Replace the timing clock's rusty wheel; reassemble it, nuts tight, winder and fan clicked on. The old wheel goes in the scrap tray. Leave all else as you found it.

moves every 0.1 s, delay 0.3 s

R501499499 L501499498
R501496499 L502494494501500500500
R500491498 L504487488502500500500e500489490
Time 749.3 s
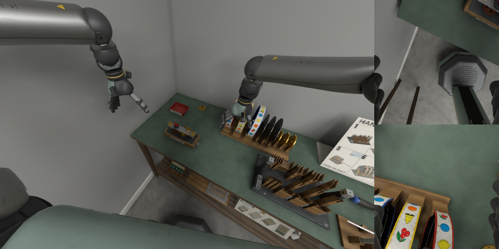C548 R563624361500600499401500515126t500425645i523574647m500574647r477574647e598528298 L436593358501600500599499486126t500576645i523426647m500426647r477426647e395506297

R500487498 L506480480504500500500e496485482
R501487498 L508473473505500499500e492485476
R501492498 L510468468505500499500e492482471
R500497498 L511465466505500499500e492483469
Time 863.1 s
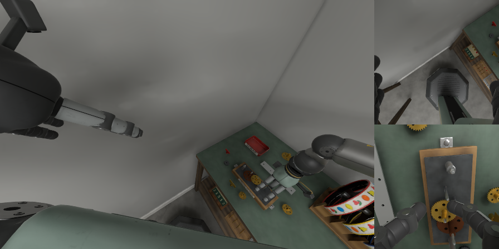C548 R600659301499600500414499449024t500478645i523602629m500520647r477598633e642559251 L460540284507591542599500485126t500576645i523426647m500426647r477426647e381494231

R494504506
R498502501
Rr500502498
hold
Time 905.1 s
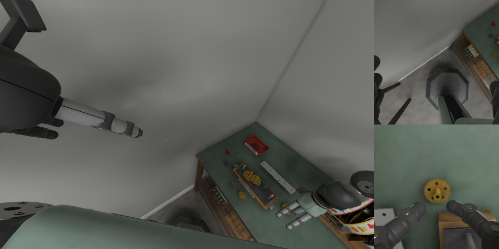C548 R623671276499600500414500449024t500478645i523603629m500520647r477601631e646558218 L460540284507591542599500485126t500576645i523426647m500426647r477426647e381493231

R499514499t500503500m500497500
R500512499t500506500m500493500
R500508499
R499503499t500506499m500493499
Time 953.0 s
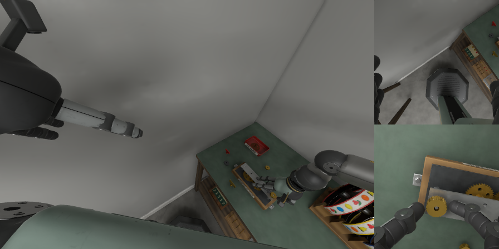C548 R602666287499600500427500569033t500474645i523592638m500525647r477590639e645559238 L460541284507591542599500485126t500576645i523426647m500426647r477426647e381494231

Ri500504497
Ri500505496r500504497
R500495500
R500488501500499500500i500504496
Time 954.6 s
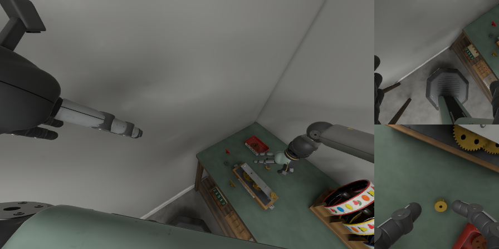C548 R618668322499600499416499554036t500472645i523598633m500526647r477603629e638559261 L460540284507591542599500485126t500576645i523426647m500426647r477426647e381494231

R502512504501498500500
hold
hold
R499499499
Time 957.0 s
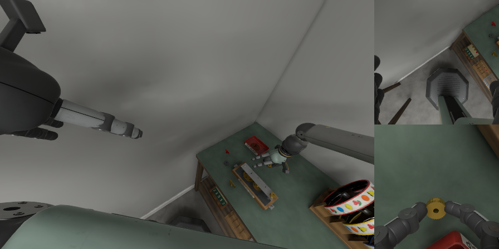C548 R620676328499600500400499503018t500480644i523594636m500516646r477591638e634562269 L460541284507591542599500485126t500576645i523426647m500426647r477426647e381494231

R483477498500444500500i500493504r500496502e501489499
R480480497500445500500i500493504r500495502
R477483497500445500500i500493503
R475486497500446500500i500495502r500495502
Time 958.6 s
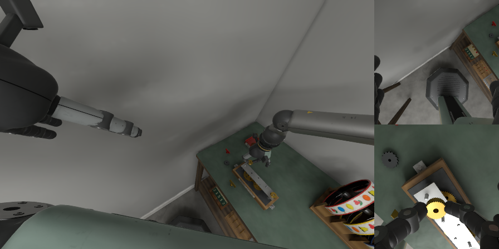C548 R582658324499600500599501517018t500480644i523578645m500516646r477579644e626546280 L460540284507591542599499486126t500576645i523426647m500426647r477426647e381493230

R499500499
hold
hold
hold
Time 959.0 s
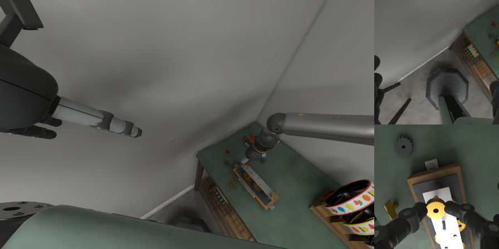C548 R580661324499600500594501535018t500480644i523578645m500516646r477579644e625546282 L460540284507591542599499485126t500576645i523426647m500426647r477426647e381493230

hold
R500501499
R500504499
R500504499
R500503499
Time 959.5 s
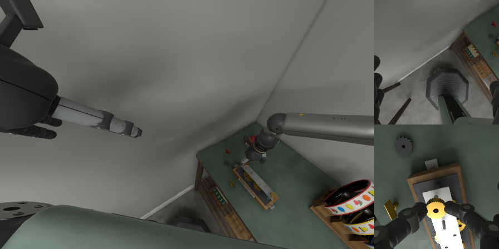C548 R580661324499600500594501534018t500480644i523578645m500516646r477579644e625547281 L460540284507591542599499485126t500576645i523426647m500426647r477426647e381493230

R500503499
R500503498
hold
R500500499
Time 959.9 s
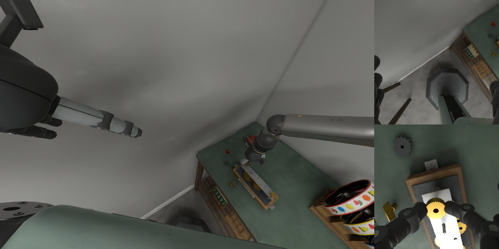C548 R580663324499600500594501534018t500480644i523578645m500516646r477579644e625548282 L460540284507591542599499485126t500576645i523426647m500426647r477426647e381493230

hold
hold
R500501499
R500502499t500513495m500480491r500499501
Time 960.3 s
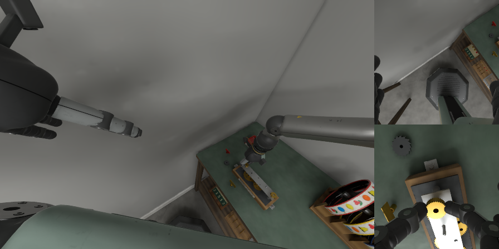C548 R580663324499600500594501534018t500480644i523578645m500516646r477579644e625548282 L460540284507591542599499485126t500576645i523426647m500426647r477426647e381493230

R499502499t500514495
R499502499500503500500m500479491
R500501499500521500500
R500500498500540500500e505515495
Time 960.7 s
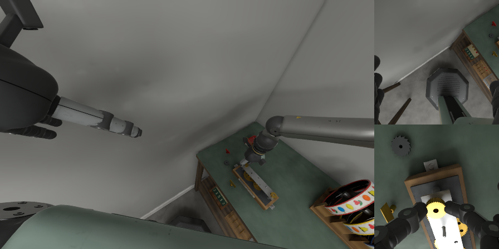C548 R580664324499600500594501534018t500480644i523578645m500516646r477578645e625549282 L460540284507591542599499485126t500576645i523426647m500426647r477426647e381493230

R500500498500550500500
R500500499500551500500
R500500499500551500500
R499500499500551500500
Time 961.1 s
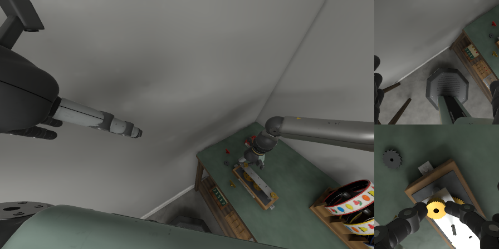C548 R580665324499600500599501486018t500481644i523578645m500516646r477578645e626554281 L460540284507591542599499485126t500576645i523426647m500426647r477426647e381494231

R499500499500551500500
R499500499500550500500
R499500499500551500500e501506498
R499500499500550500500t500510497m500484494
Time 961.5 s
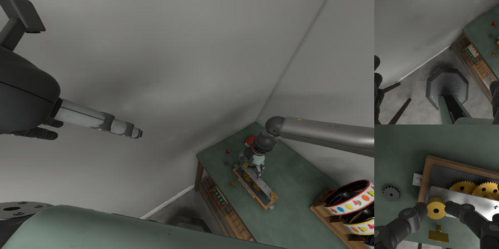C548 R580665324499600500562500422018t500481644i523578645m500516646r477578645e628558279 L460540284507591542599499485126t500576645i523426647m500426647r477426647e381494231

R499500500500551500500t500503499m500494498
R500500500500548500500t500499500m500501500
R500500500500531500500
Rt500499500
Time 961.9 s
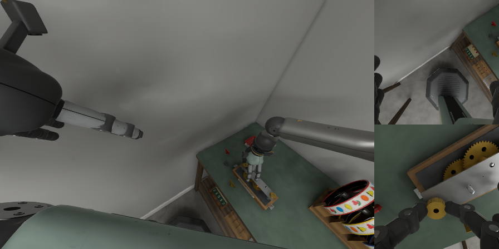C548 R580666324499600499491499400018t500480644i523578645m500517646r477578645e628562278 L460541284507591542599499485126t500576645i523426647m500426647r477426647e381494231

Rt500499500m500500499
Rt500497500m500501500
R500499498501500500500t500497500
R503499489t500498500m500501500
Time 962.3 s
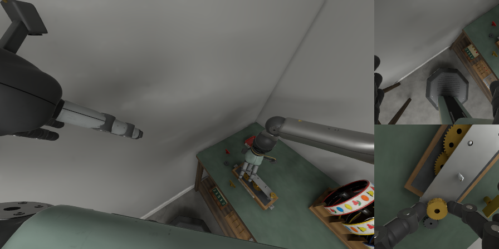C548 R581666324499600499464499407022t500479644i523578645m500519646r477578645e628563277 L460541284507591542599499485126t500576645i523426647m500426647r477426647e381494231

R506499480e510497487
R505500478t500501500i500506497m500501500r500506497e510496487
R500499480
R492499484t500505499
R485499490t500506499
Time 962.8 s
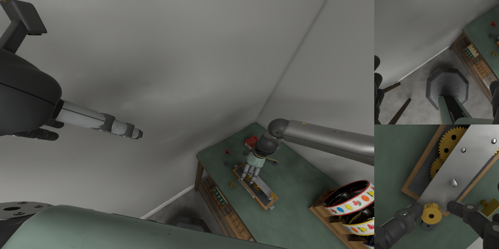C548 R582666319499600500464500407029t500473645i523578645m500520646r477578645e632562273 L460541284507591542599499486126t500576645i523426647m500426647r477426647e381494230

R480500498
R477499506t500504499
R481499513
R489500517t500497500
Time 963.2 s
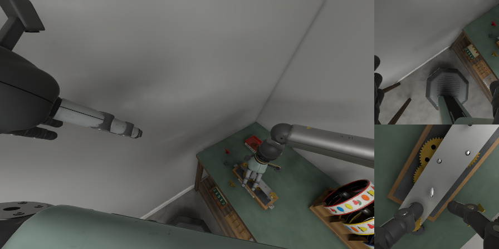C548 R579665314499600500464500407025t500478644i523584642m500521646r477583643e631562274 L460540284507591542599500486126t500576645i523426647m500426647r477426647e381494231

R499500516t500496501
R507500512t500495501
R515499506t500494501
R520499499t500495501
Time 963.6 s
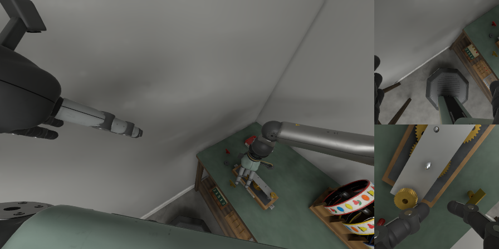C548 R574666319499600500464500407021t500482643i523584642m500521646r477583643e627563279 L460540284507591542599499485126t500576645i523426647m500426647r477426647e382494231

R523500491t500495501
R520501485
R511500481t500504500
R501500481t500506499
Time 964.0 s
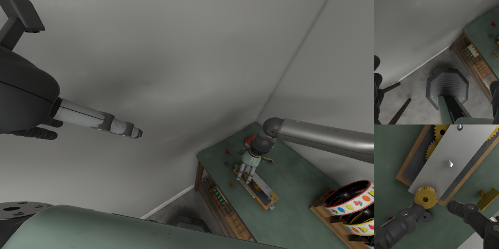C548 R579665322499600501465500406030t500473645i523584642m500521646r477583643e630562275 L460540284507591542599499485126t500576645i523426647m500426647r477426647e382494230

R491500485t500506499
R485499491t500506499
R480499500t500505499e490500514
R478499507e488498518
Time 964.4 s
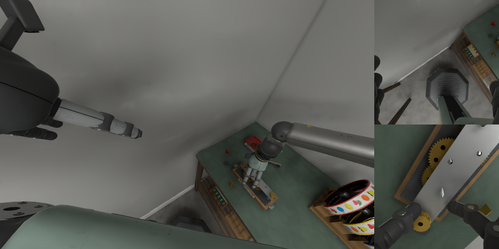C548 R582666315499600500464500407029t500474645i523584642m500521646r477583643e632562272 L460540284507591542599500485126t500576645i523426647m500426647r477426647e380494231

R481499513e487500518
R489499516t500496501
R499499516t500495502
R508500513t500495502
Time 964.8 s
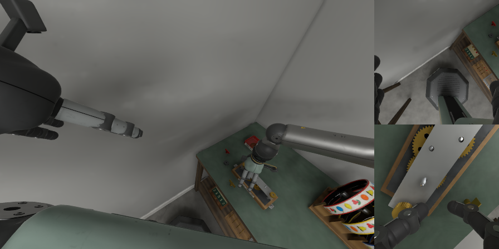C548 R575666315499600500464500407021t500482643i523584642m500521646r477583643e628562278 L460540284507591542599500485126t500576645i523426647m500426647r477426647e381494231

R514500506t500495501i500504498m500501500r500504498
R519500500t500495501
R523500492
R520501484
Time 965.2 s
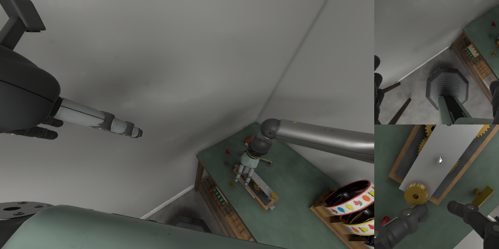C548 R575665321499600500465500406023t500480644i523584642m500521646r477584643e628562279 L460540284507591542599499485126t500576645i523426647m500426647r477426647e381494230

R511500481
R502500481t500505499
R492500485t500506499
R485499492t500506499
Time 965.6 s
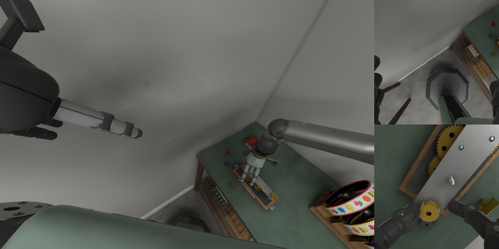C548 R582665319499600500464500407032t500471646i523587640m500521646r477587641e632562272 L460540284507591542599499485126t500576645i523426647m500426647r477426647e381494230

R480499500t500505499
R478499507t500504499
R482499513
R490499516t500497501
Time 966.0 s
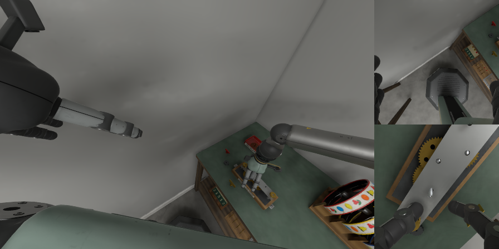C548 R580666314499600500464500407028t500476645i523587640m500521646r477587641e632562273 L460540284507591542599500485126t500576645i523426647m500426647r477426647e381494231

R499499515t500495501
R507499513t500494502
R514499507
R520499501t500494502e506494493
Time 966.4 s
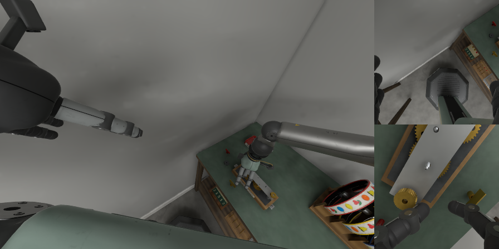C548 R574666319499600500464500407022t500481643i523587640m500521646r477587641e627563279 L460540284507591542599499485126t500576645i523426647m500426647r477426647e381494231

R523500492t500495501
R520501484t500499500
R511501481t500503499
R502500482t500505499
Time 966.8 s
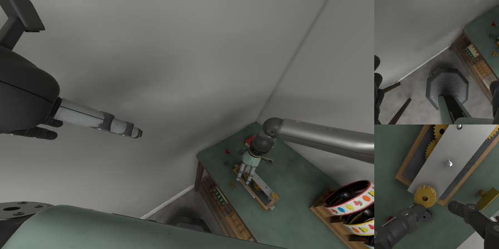C548 R579665322499600500465500406030t500473646i523587640m500521646r477587641e630561276 L460540284507591542599499485126t500576645i523426647m500426647r477426647e382494230

R492499486t500507498
R484499491t500506498
R480499499t500506498
R478499506t500504499
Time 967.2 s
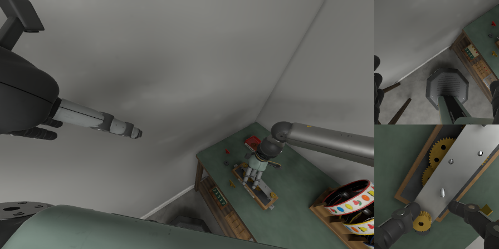C548 R582666315499600500464500407031t500473645i523587640m500521646r477587641e632562272 L460540284507591542599500485126t500576645i523426647m500426647r477426647e380494231

R482499513
R489500516t500497501
R499500516t500496502
R507499512t500496502
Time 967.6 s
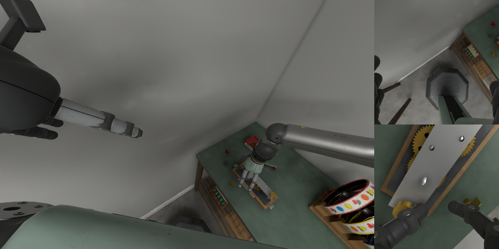C548 R575666315499600500464500407022t500482643i523587640m500521646r477587641e628563278 L460540284507591542599500485126t500576645i523426647m500426647r477426647e381494231

R515499506t500495502
R518499501
R517500501t500497501
R511500503
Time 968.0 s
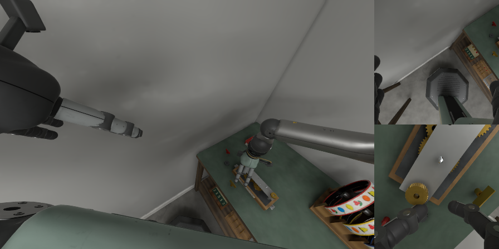C548 R575666321499600500465499406024t500479644i523587640m500521646r477587641e628562278 L460540284507591542599499485126t500576645i523426647m500426647r477426647e381494230

hold
R501499501t500501499i500503498r500503498
R499499500i500509494r500509494
Ri500510493m500501500r500511492
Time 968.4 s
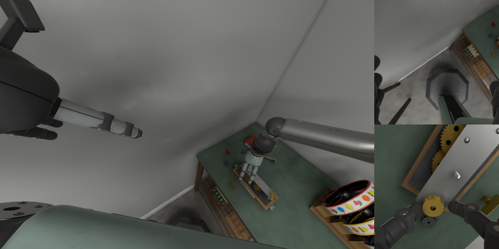C548 R580666323499600500465500407029t500475645i523587640m500521646r477587641e629562277 L460540284507591542599499485126t500576645i523426647m500426647r477426647e381494231

Ri500511492r500511492
Rr500508494
R502500494i500505496r500505496
R506500484i500503498r500502498
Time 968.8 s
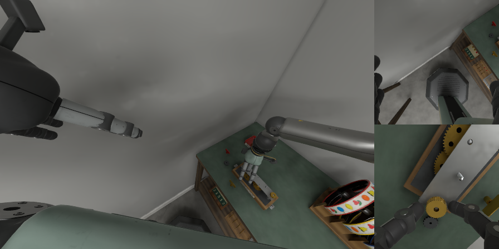C548 R580666324499600500464500407028t500476645i523595635m500522646r477595635e628562277 L460540284507591542599499485126t500576645i523426647m500426647r477426647e381494231

R507500479
R504500479t500502500i500501499
R496500482r500503497
R488499487t500505500
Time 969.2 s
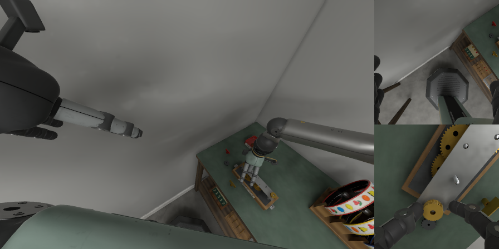C548 R582666320499600500464500407032t500473645i523602630m500522646r477601631e631562273 L460540284507591542599499485126t500576645i523426647m500426647r477426647e381494230

R482499495t500506499e492500511
R478499503e488499517
R478499511t500502500
R484499516t500498501
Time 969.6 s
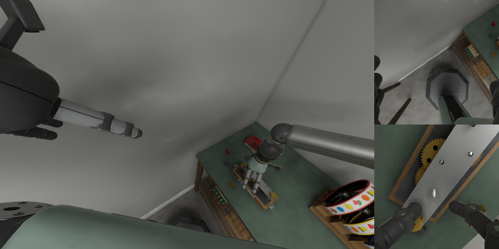C548 R580666314500600500464500407030t500475645i523602629m500522646r477600632e631562273 L460540284507591542599500485126t500576645i523426647m500426647r477426647e380494231

R493499517t500496501
R503500515t500494502
R511499509t500496501
R517499503t500495501
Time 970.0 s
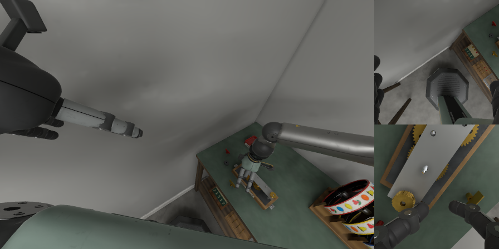C548 R573666318499600500464500407024t500481644i523602629m500522646r477600631e627563279 L460541284507591542599499485126t500576645i523426647m500426647r477426647e381494231

R518499501
R515500503t500498500
R507500504
Rt500501499
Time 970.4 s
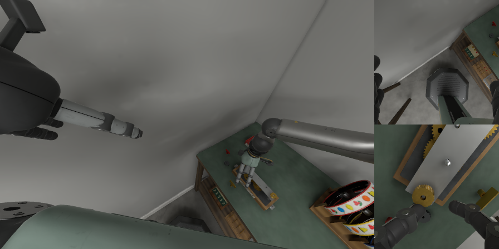C548 R576666322499600500465500406029t500476645i523602629m500522646r477600631e628562278 L460541284507591542599499485126t500576645i523426647m500426647r477426647e381494230

Rt500502500
hold
hold
R500499499500477500500t500499500m500502501
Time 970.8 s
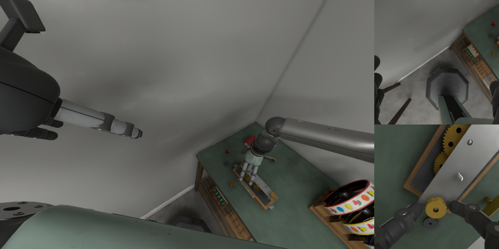C548 R580666324499600500464500407030t500474645i523602629m500522646r477600631e628562278 L460540284507591542599500485126t500576645i523426647m500426647r477426647e381494231

R501499499500454500500
R500499500500445500500e497491505
R499499500500445500500m500501500
R500499499501445500500
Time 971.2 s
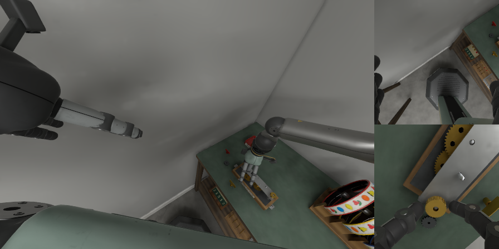C548 R580666323499600500487500401030t500475645i523602629m500523646r477600631e628561278 L460540284507591542599499485126t500576645i523426647m500426647r477426647e381494231

R500499499501445500500
R500499499500445500500e496490506
R500499500500446500500t500503500m500498500r500502498
R500499499500445500500t500506500m500495500
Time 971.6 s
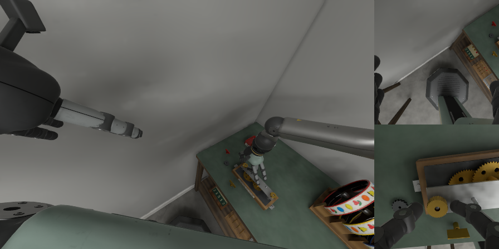C548 R580666324499600500556501417032t500474645i523602629m500524647r477600631e628558279 L460540284507591542599499485126t500576645i523426647m500426647r477426647e381494231

R499499499500449500500
R500499499501467500500t500506500m500495500
R500500499501492500500t500505500m500495500r500503497
R500499499500520500500t500503499m500496499
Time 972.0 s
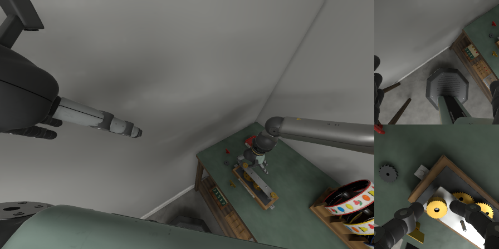C548 R580665324499600499600501494027t500477645i523602629m500522647r477600632e626553281 L460540284507591542599499486126t500576645i523426647m500426647r477426647e381494230

R500499499500542500500t500509497i500496503m500486495r500501499e500506501
R500500499500551500500t500515494i500494505m500477490r500498501
R500499499500551500500t500518492i500494505m500473487r500495504
R500499499500552500500i500494505r500494504
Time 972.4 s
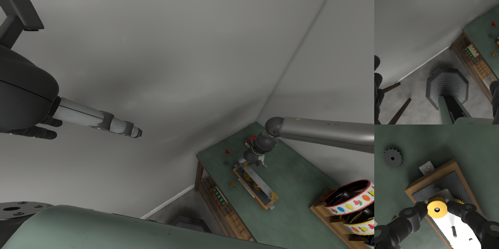C548 R580665324499600500600501491020t500481645i523602629m500519647r477599632e626554281 L460540284507591542599499485126t500576645i523426647m500426647r477426647e381493231

R500499499500553500500t500518492i500494505m500473487r500496503e500506500
R499499499500553500500i500493505r500498502
R499498499500553500500i500493504
R499499499500552500500i500493504
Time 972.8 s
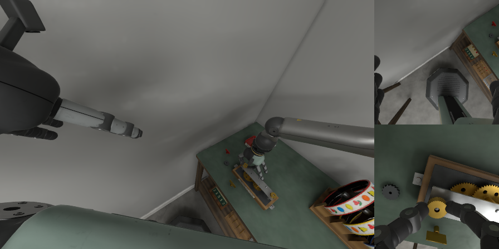C548 R580666324499600500565500424017t500482645i523595635m500517646r477591639e627558279 L460540284507591542599499485126t500576645i523426647m500426647r477426647e381494230

R499499499500552500500i500493504r500499500
R499498499500552500500i500493504r500498501e501504498
R499499499500552500500i500493504r500497502
R499499499500552500500i500494503r500495503
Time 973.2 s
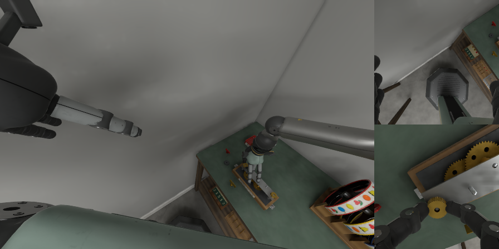C548 R580665324499600500492500400017t500482645i523587640m500517646r477590640e628561278 L460539284507591542599499485126t500576645i523426647m500426647r477426647e381493230

R499498499500553500500
R499499499500552500500i500497501r500498501
R499499499500552500500r500499501e500504499
R499498499500553500500
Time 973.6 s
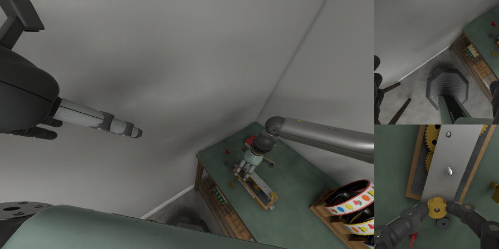C548 R580666324499600499424499435017t500482645i523580644m500517646r477586642e628564277 L460540284507591542599499485126t500576645i523426647m500426647r477426647e381494230

R499498499500553500500
R499498499500552500500r500503498
R499499500500549500500e499497502
R499499500500530500500
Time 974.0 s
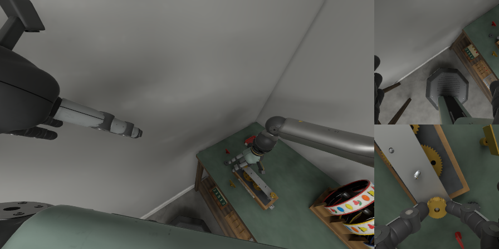C548 R580666324499600499400499508017t500482645i523578645m500517646r477585643e629567276 L460540284507591542599500485126t500576645i523426647m500426647r477426647e381494231

hold
R499498500500502499500r500499500
hold
Rr500498501
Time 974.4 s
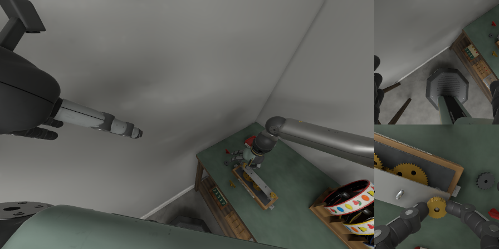C548 R580666324499600499420499560017t500482645i523578645m500517646r477587641e629567276 L460540284507591542599500485126t500576645i523426647m500426647r477426647e381494231

R499498499501502500500r500496502
R500498499501515500500
R500498500500529500500e500501500
R499499500500536500500r500497502
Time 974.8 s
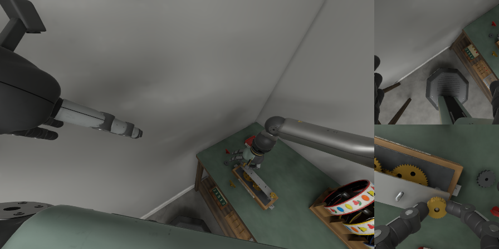C548 R580666324499600499420500561017t500482645i523578645m500517646r477586642e628567276 L460540284507591542599499485126t500576645i523426647m500426647r477426647e381494231

R499498500500535500500
R500498500500522500500
Rr500500499
R499498500500502500500
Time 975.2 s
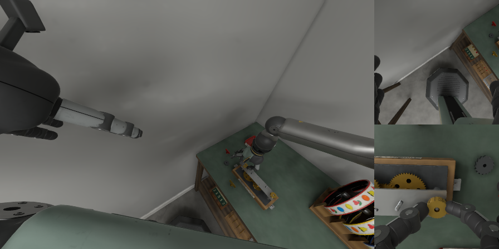C548 R580666324499600500452500588017t500482645i523578645m500517646r477582644e629568276 L460540284507591542599499485126t500576645i523426647m500426647r477426647e381494231

hold
Rr500497501
R500498499501500500500t500514495m500480492r500498501
R500498499501496500500t500505499m500493498r500499501
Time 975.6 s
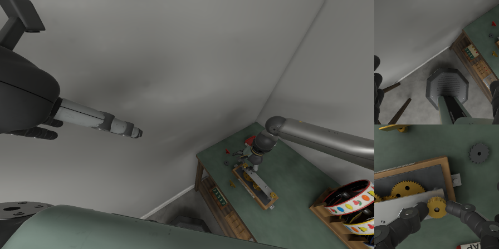C548 R580666324499600499464500593018t500482645i523578645m500517646r477581644e629568276 L460540284507591542599499485126t500576645i523426647m500426647r477426647e381494231

R500498500500492500500t500499500m500500501r500501500
R499498500500494500500m500501500
Rt500499499
Rm500501499
